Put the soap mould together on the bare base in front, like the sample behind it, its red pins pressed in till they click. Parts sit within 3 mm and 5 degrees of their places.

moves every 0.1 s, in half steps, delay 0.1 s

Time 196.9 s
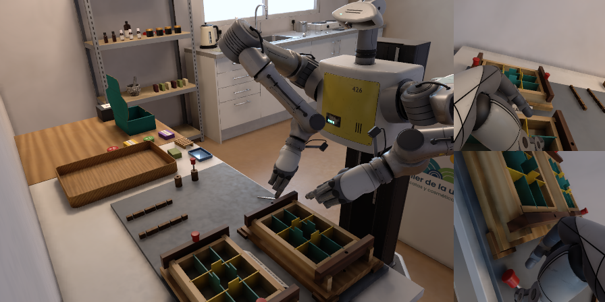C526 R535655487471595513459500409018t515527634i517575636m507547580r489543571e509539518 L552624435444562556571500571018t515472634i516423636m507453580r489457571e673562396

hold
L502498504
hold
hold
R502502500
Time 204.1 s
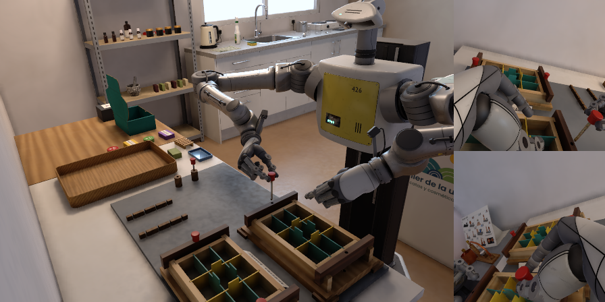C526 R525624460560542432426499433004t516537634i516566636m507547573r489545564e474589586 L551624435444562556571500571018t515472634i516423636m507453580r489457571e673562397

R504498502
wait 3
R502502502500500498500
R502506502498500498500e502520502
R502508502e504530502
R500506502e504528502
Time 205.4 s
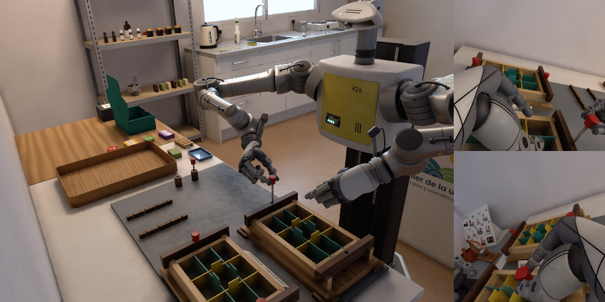C526 R525627459561541432426499433004t516537634i516566636m507547573r489545564e475598587 L551624435444562556571500571018t515472634i516423636m507453580r489457571e673562396

R502502502
hold
hold
R502508502
R502520502
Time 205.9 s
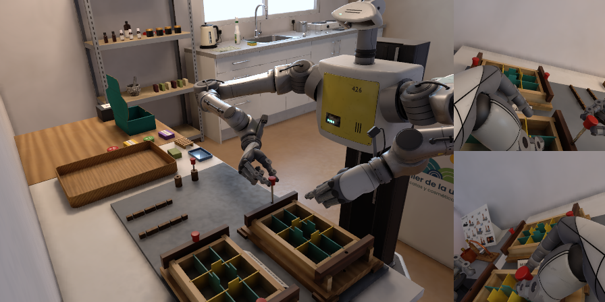C526 R525628459561541432426499433004t516537634i516566636m507547573r489545564e475599588 L551624435444562556571500571018t515472634i516423636m507453580r489457571e673562396

R502526502e506532501
R502528502e510542501
R502522502e508534503
R500516502e506522501
hold
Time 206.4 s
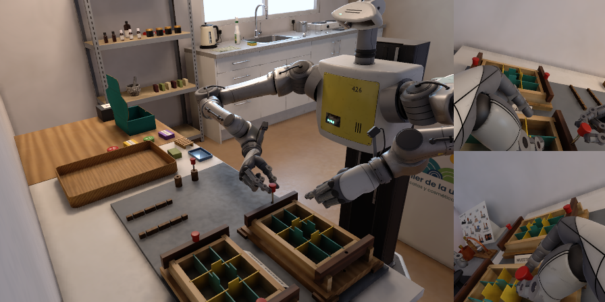C526 R525634459561541432426499433004t516537634i516566636m507547573r489545564e477607588 L551624435444562556571500571018t515472634i516423636m507453580r489457571e673562396

hold
Rt502508498i501492498
Rt502508498i501491498
R502500502t502507498i501493498
Rt500502499i500498499
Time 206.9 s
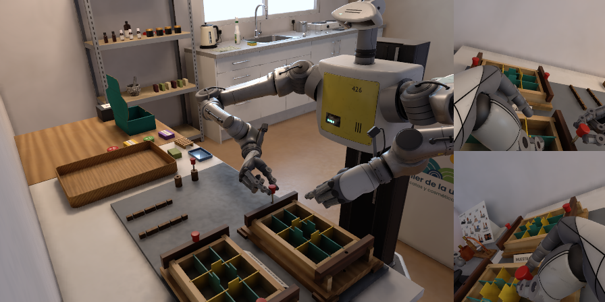C526 R525635459561541432426499433004t516537634i516567636m507547573r489545564e477607588 L551624435444562556571500571018t515472634i516423636m507453580r489457571e673562396

Rt500499500i500501500
hold
Rt500499500i500501500
Rt500499500i500501500
Rt499497500i499503500
Rt499494500i499506499m500500502r500499502
Rt499493500i500506499m500499504r500499504
Ri500503500m499499505r500499505
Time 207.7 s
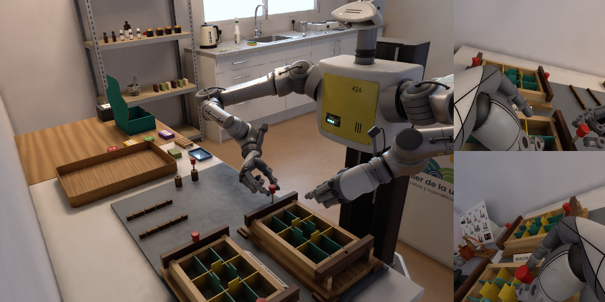C526 R525635459561541432426499433014t515530634i516573636m507547575r489544567e477607588 L551624435444562556571500571018t515472634i516423636m507453580r489457571e673562396

Ri500501500r500499504
Rm500500502
R502496502502500500500m500501502
R502488502511500509500i500499500r500500501
R502476500522500520500
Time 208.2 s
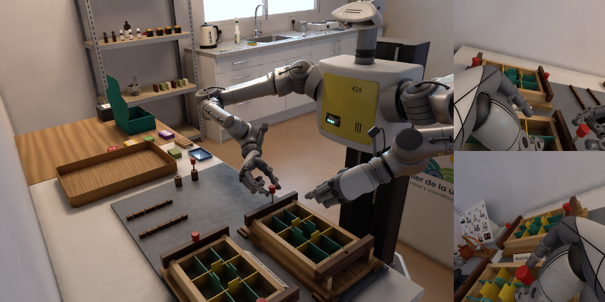C526 R525635459560544433426499433017t515528634i516574636m507547579r489543571e476604587 L551624435444562556571500571018t515472634i516423636m507453580r489457571e673562396

R502470498529500525500m500500501
R504470498531500527500
R504470498531500527500
R506470501529500527500
R510476503529500525500
